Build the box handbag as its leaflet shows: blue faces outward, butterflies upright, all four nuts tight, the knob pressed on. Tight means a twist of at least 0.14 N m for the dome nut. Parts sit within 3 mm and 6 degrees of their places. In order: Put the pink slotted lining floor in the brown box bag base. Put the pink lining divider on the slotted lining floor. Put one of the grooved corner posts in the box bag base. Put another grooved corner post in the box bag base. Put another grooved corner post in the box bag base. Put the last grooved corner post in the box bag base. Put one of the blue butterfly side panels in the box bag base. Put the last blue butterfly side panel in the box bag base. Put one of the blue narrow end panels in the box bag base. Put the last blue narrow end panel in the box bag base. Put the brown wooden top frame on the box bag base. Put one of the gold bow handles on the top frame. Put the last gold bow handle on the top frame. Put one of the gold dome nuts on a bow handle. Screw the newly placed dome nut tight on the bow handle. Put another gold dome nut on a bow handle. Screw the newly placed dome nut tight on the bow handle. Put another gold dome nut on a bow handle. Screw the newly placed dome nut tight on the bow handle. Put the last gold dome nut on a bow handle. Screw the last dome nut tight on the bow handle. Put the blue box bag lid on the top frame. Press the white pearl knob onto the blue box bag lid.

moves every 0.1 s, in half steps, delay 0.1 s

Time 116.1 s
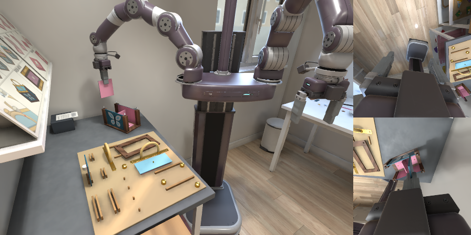C526 R399575509500600499422501563002e456483489 L604562377500600499400500499094e607462431

R491556547503478501500
R496568529500486500500
R499560513
R501542504501498502500
R503522501
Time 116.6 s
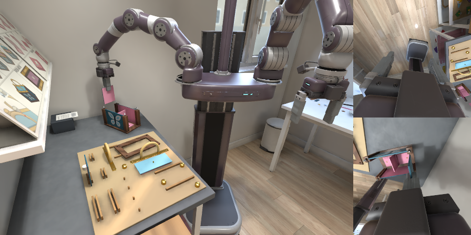C526 R398590517501600499415501553002e451494495 L604562377500600499400500499094e607462431

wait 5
R502498499
hold
hold
hold
R502498499
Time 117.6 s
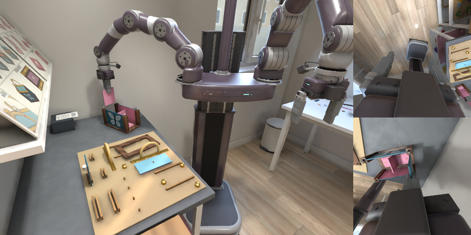C526 R398591516500600499415501553002e451494495 L604562377500600499400500499094e607462431

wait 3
R503500498
R503504498
R503506498
R502508499
R502508499
R503506501
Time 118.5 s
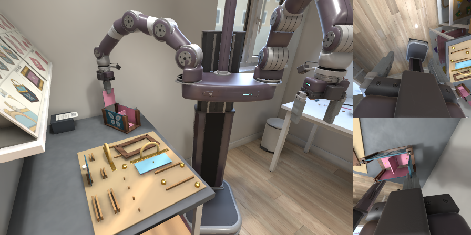C526 R398593516501600499415501553002e450496494 L604562377500600499400500499094e607462431

R503506501
R503506501
R502506499
R502508499
R502506499
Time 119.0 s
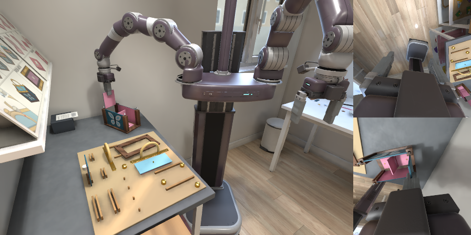C526 R398595516500600499415501553002e450497495 L604562377500600499400500499094e607462431

hold
hold
hold
R503516501
R503534501
R501544502
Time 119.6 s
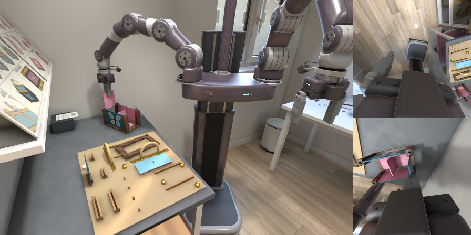C526 R398599516501600499415501553002e449500495 L604562377500600499400500499094e607462431

R500544500
R502546499
R502546499
R503546501
R503542501
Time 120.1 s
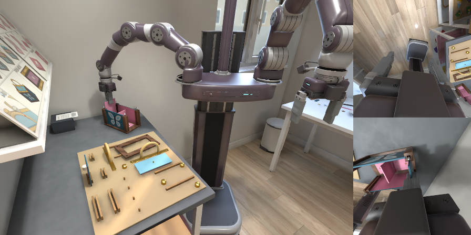C526 R398611516501600499415501553002e446509496 L604562377500600499400500499094e607462431

R503530501
R502518499
R502512499
R502510499
R501506502
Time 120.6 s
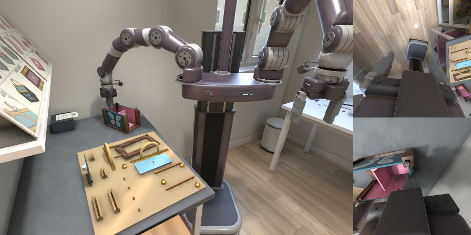C526 R398619516500600500415501553002e445514497 L604562377500600499400500499094e607462431

hold
hold
hold
R503498498500500500513
hold
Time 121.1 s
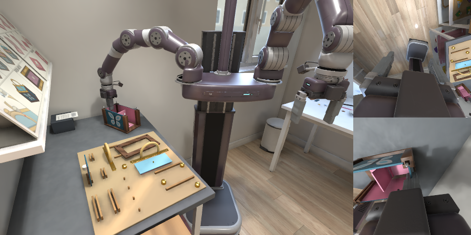C526 R398619516500600500415501553014e445514497 L604562377500600499400500499094e607462431

R502498499
hold
R502482499
R502456499
R503434493501498502500
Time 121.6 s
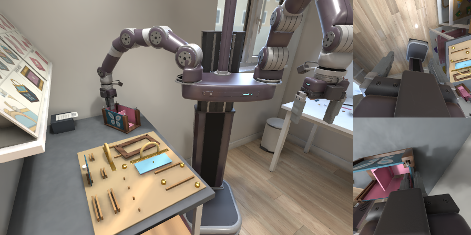C526 R398615516500600500415500553015e446511496 L604562377500600499400500499094e607462431

R505426482500494500500
R507436461500490500500
R510456440500486500500
R513476413500478500503
R516488389499472498500
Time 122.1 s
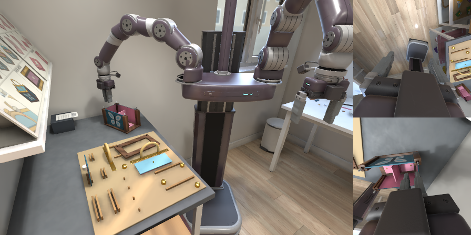C526 R400602503499600500410499543019e449496488 L604562377500600499400500499094e607462431

R518494374499468498500
R518494371498468501500
R520496370498466501500
R520496370499466498500
R520496370499466498504
